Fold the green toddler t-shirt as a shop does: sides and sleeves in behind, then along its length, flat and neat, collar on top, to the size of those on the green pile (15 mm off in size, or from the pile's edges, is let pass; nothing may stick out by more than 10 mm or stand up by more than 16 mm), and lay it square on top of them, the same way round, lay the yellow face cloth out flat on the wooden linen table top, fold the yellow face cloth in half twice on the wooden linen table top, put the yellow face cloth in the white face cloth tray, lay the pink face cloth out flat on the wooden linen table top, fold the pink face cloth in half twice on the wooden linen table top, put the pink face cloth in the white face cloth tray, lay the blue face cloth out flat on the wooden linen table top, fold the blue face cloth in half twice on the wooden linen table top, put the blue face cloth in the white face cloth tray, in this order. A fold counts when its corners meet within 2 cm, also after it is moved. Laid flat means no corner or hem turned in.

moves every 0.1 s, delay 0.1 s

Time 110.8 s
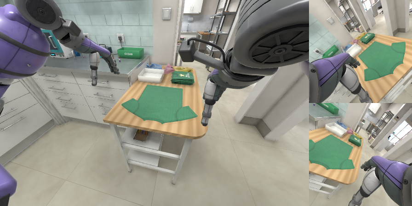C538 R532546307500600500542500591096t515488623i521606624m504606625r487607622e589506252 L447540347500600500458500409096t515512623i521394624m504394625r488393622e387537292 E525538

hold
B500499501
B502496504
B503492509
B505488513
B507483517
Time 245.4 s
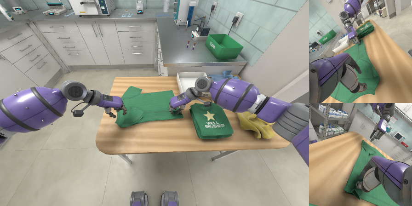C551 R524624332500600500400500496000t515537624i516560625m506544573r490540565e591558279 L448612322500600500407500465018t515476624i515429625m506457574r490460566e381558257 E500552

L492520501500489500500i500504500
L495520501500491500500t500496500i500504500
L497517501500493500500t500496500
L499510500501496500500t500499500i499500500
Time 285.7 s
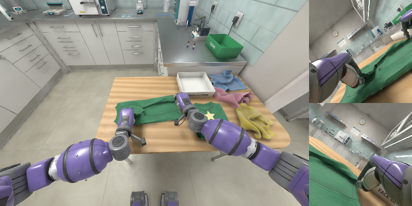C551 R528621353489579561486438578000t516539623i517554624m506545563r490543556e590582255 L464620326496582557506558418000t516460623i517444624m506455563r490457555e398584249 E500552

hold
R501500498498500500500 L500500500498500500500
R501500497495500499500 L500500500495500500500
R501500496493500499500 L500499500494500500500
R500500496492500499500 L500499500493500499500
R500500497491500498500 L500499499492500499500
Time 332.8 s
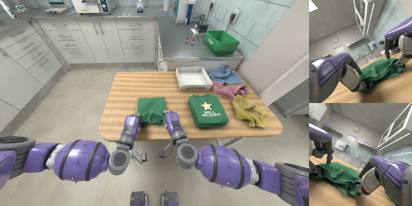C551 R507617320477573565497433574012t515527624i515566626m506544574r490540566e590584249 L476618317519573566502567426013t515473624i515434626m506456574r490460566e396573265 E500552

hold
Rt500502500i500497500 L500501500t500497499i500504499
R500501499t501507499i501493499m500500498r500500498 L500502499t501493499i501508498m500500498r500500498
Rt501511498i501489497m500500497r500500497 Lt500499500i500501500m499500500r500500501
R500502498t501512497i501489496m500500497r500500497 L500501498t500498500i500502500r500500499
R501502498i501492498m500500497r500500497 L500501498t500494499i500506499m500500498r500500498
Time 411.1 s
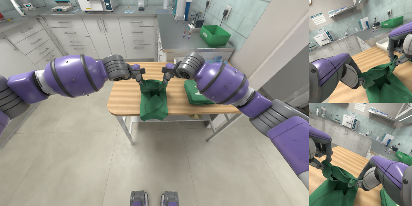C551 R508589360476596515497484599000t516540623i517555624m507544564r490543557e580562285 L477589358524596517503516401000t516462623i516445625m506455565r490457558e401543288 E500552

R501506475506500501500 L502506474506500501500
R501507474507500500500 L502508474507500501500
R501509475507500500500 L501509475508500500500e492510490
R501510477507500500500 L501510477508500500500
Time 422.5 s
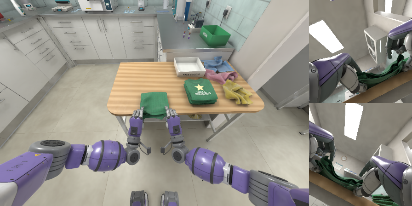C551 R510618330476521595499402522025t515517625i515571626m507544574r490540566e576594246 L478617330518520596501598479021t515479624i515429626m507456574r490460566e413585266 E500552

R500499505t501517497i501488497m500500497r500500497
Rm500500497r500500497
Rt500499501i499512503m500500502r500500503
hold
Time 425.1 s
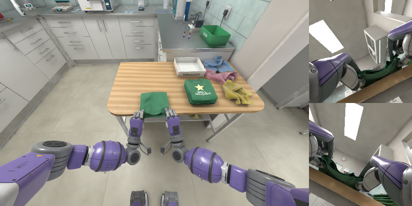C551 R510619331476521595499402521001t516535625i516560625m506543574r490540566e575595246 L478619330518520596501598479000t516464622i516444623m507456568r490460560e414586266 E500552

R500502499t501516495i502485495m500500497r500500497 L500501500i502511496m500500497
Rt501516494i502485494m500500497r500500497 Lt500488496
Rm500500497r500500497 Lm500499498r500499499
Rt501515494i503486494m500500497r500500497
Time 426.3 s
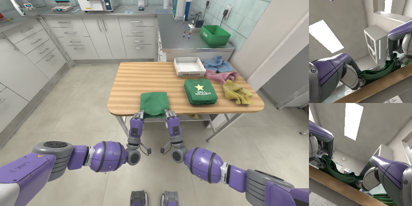C551 R510620331476521595499402521000t516539624i517556625m506544564r490542557e575595246 L478620330518520596501598479000t516464623i517444623m507455563r490457556e415587266 E500552

Rm500501499
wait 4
R500500501 L500500501
hold
hold
hold
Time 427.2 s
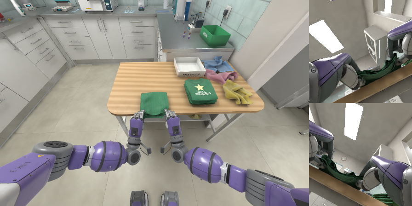C551 R510620331476521595499402521000t516539624i517556625m506545563r490543556e575595246 L478620330518520596501598479000t516464623i517444623m507455563r490457556e415587266 E500552

hold
R500496502497500500500 L500496501498500500500
R500492503495500500500 L499492503495500500500
R501488504493500500500 L499488504493500500500e487489505
R500487504492500500500e513493499 L499487505492500500500e487488506
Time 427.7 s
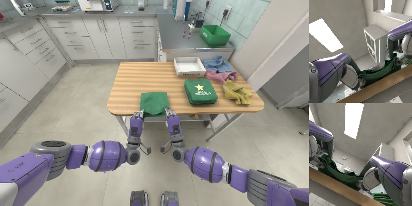C551 R510618332476525594499403525000t516539624i517556625m506545563r490543556e577594245 L478618330518525595501597475000t516464623i517444623m507455563r490457556e412584266 E500552

R501485505491500500500e513492500 L500486506491500500500e486487505
R500485506490500500500 L499485506490500499500e485487504
R500483507489500500500 L499483507489500499500
R500482509489500500500 L499482509488500499500i502511496
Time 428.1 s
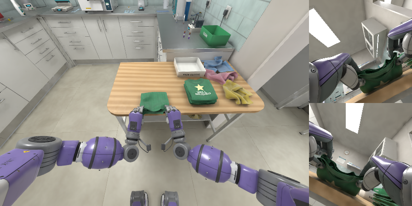C551 R510613334477538590499408538000t516539624i518556624m506545563r490543556e582591245 L478613333518537591502592462000t516464623i517444623m507455563r490457556e406579268 E500552

R500481511488500500500 L499481511488501500500
R500480512487499500500 L500480513487501499500t501487496
R500479513487499500500 L500479514487501499500
R500479514487499500500 L500480514486501499500i501511496
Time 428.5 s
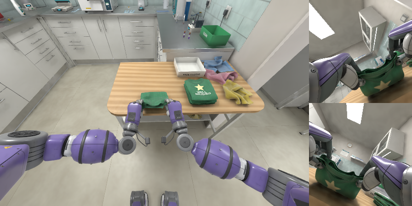C551 R510607337476551583499414552000t516539624i518555624m506545563r490543556e585589246 L478606336519550584502586448000t516464623i517445623m507455563r490457556e401574270 E500552

R500479516486499500500 L499479515486501500500e491478511
R499479516485499500500 L499479516486500499500i502512496e493476513
R499480516485500500500 L499479517486500499500t501486495
R499480517485500500500 L499480517485500499500
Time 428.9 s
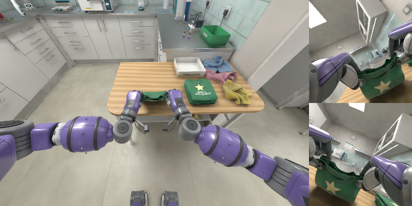C551 R510599343475565572498426567000t516539624i518555624m506545563r490543556e588584253 L478599342520565573502574433000t516464624i516445624m507455563r490457556e398566274 E500552

R500482517484499500500 L499481517485501499500t501485495
R500481518484499500500e502475533 L499481518485501499500
R500483517485500500500e500475531 L499482517485500499500
R500481517485500500500 L499481518485500499500i501512495
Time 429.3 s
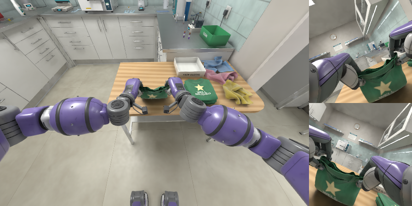C551 R510591350475579556498442581000t516539624i518555624m506545563r490543556e589576265 L478592348522579558503559419000t516464624i517445624m507455563r490457556e396557279 E500552

R499482515485499500500i501487495 L499482516485501499500
R499481515485499500500 L499482515485500499500
R499483514486500500500 L499482513486500499500
R500483513487500500500 L500483513487500500500e506475512
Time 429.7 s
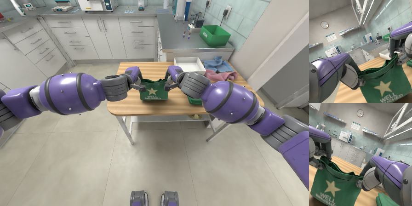C551 R510583356475590536497462592000t515539624i517555624m506545563r490543556e586564279 L477583355523590538503538408000t516465624i516445624m507455563r490457556e397545285 E500552

R500483512487500500500 L499483512487500500500
R500482511488500500500 L500483511487500500500
R499483508489500500500 L500483508488500499500
R499482505490500500500 L500482505490500499500
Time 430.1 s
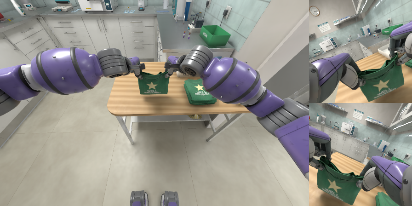C551 R510578360475594522497477597000t515539624i517555624m506545562r490543556e583559285 L477578359523594523503523403000t516465624i516445624m507455563r490457556e399538288 E500552

R500479503490500499500 L500480503491500500500
R500479501491500499500 L499479502491500500500
R500478501492500500500 L500478501492500500500
R500481501494500500500 L500480500493500500500
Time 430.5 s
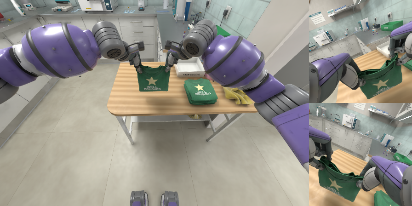C551 R509569361475597507497492600000t515539624i517555624m506545562r490543556e579551291 L477569360524597509503508400000t516465624i516446624m507455563r490457556e402531291 E500552

R500487501 L500487500
hold
R500500500499500500500
R500500500
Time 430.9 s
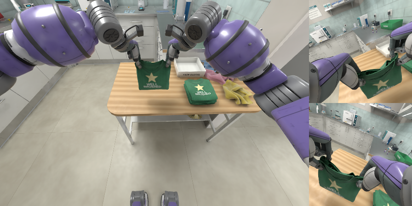C551 R509564361475597503497496600000t515539624i517555624m506545562r490543556e578549293 L477564360524597504503504400000t516465624i516446624m507455563r490457556e403529292 E500552

hold
hold
hold
hold
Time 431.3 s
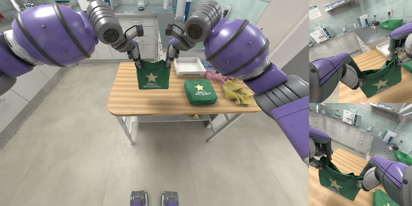C551 R509564361475597502497497600000t515539624i517555624m506545562r490543556e577548293 L477564360524597504503504400000t516465624i516446624m507455563r490457556e403529292 E500552

hold
hold
hold
hold
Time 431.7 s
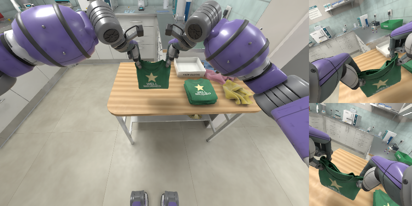C551 R509564361475597502497497600000t515539624i517555624m506545562r490543556e577548293 L477564360524597504503504400000t516465624i516446624m507455563r490457556e403529292 E500552

hold
R500500499 L500500499
R500500495 L500500495499500500500
R501500490499500500500 L500500490
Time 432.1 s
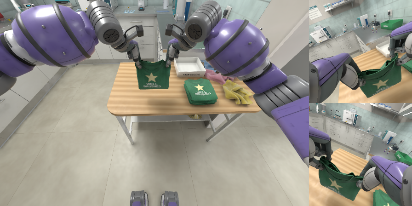C551 R509564361475597502497497600000t515539624i517555624m506545562r490543556e578549293 L477564360524597504503504400000t516465624i516446624m507455563r490457556e403529292 E500552

R501500486498500500500 L501500486498500500500e495496497
R500499483498500500500e507498497 L500500484497500500500
R499499480497500500500 L500499481497500500500
R500499478497500500500 L500499479497501500500
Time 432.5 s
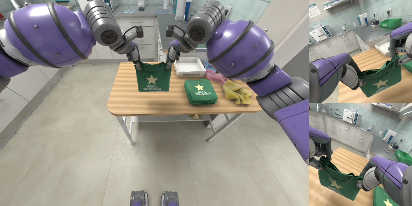C551 R510564355475597500497499600000t515539624i517555624m506545562r490543556e580548291 L477564354524597501503501400000t516465624i516446624m507455563r490457556e400527290 E500552

R500501477497500499500 L501500477497501500500
R500500475497500499500 L501500476497500500500
R500499475496500500500 L501500475496500500500
R501500474496500500500 L500500474496500500500
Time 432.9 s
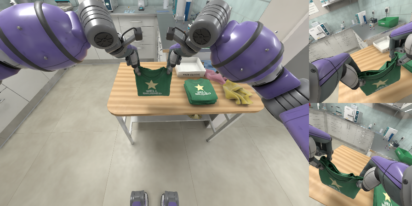C551 R509564346476597497497502600000t515539624i517555624m506545562r490543556e582549290 L477564345524597499503498400000t516465624i516446624m507455563r490457556e398527289 E500552

R500500473496501500500 L500499473496501500500
R500500472496501500500 L500499473496501500500e492497494
R500499473496500500500 L500499474496500500500e494495495
R501499474496500499500 L501500474496500500500e495497496
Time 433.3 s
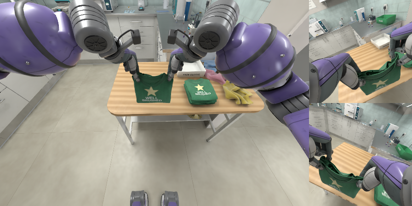C551 R510564335475597492498507600000t515539624i517555624m506545562r490543556e585550288 L477564334524597493502493400000t516465624i516446623m507455563r490457556e396527286 E500552

R500499474 L501500474496500500500e495497496
R500500474497500500500 L500500475497501500500
R500500476496500500500 L500499477497501500500
R500500477496500500500e504496498 L501500478497500500500
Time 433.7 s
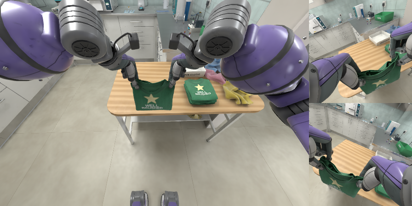C551 R510564324476596489498511599000t515539624i517555624m506545562r490543556e586550287 L478564324524596489502488401000t516465624i516446623m507455563r490457556e394526284 E500552

R500500480497500500500e506491498 L501500480497500500500
R500500482498500500500e508488498 L501499482497500500500
R500500484498500500500e506491499 L500500484497501500500
R500500487498500500500 L500500488
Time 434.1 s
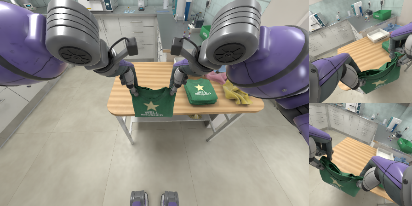C551 R510564316476596485499515599000t515539624i517555624m506545562r490543556e589547286 L478564315524596486502485401000t516465624i516446623m507455563r490457556e392525284 E500552

R500500492 L500500493
L500499497499500500500
hold
L500500500
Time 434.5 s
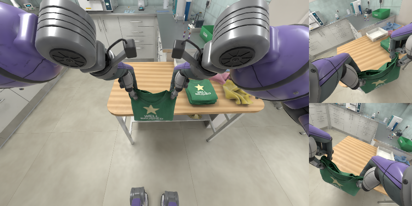C551 R510564312476596484499517599000t515539624i517555624m506545562r490543556e590546285 L478564312524596484501483401000t516465624i516446623m507455563r490457556e392525283 E500552

hold
hold
B501498500
B503494500
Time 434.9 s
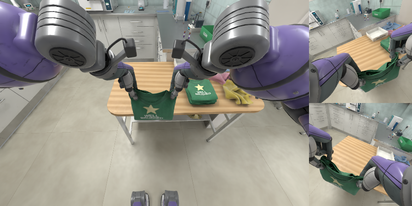C551 R510564312476596483499517599000t515539624i517555624m506545562r490543556e590546285 L478564312524596483501482402000t516465624i516446623m507455563r490457556e392525283 E500552

B506489501
B508484501
B511481501
B512477501
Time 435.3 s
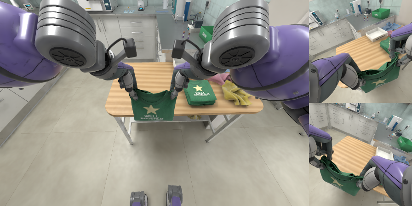C551 R510564312476596483499517599000t515539624i517555624m506545562r490543556e591546286 L478564312524596483501482402000t516465624i516446623m507455563r490457556e393525284 E500552

B514474502
B516470502
B518468502
B519465502
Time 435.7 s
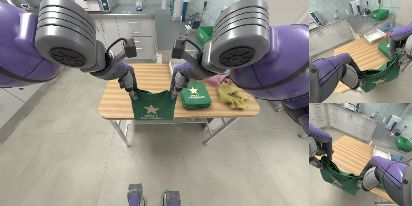C551 R510564312476596484499517599000t515539624i517555624m506545562r490543556e590546286 L478564312524596483501482402000t516465624i516446623m507455563r490457556e392525283 E500552

B520463502
B521461502
B521460502
B521460502
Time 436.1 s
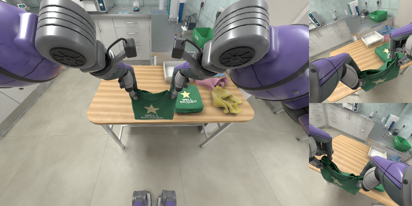C551 R510564312476596484499517599000t515539624i517555624m506545562r490543556e590546285 L478564312524596483501482402000t516465624i516446623m507455563r490457556e392525283 E500552

B522459503
B522459503
B521460502
B521461502
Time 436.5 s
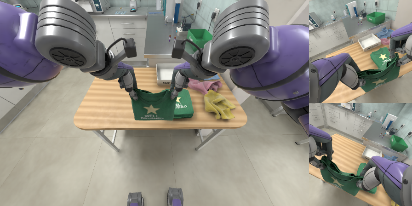C551 R510564312476596483499517599000t515539624i517555624m506545562r490543556e590546285 L478564312524596483501482402000t516465624i516446623m507455563r490457556e392525283 E500552

B520464502
B519466502
B517467502
B515471502
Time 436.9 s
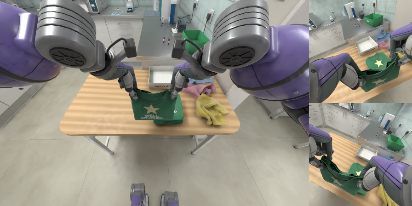C551 R510564312476596483499517599000t515539624i517555624m506545562r490543556e590546285 L478564312524596483501482402000t516465624i516446623m507455563r490457556e392525283 E500552

R500499499 B514474502
B512478501
B510481501
B508485501
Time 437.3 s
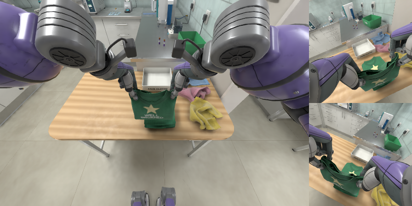C551 R510564312476596483499517599000t515539624i517555624m506545562r490543556e590546285 L478564312524596483501482402000t516465624i516446623m507455563r490457556e392525283 E500552

B506489501
B503494500
L499500500
hold
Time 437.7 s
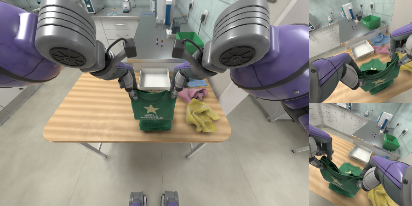C551 R510564312476596483499517599000t515539624i517555624m506545562r490543556e589546285 L478564312524596483501482402000t516465624i516446623m507455563r490457556e392525283 E500552

hold
hold
hold
hold
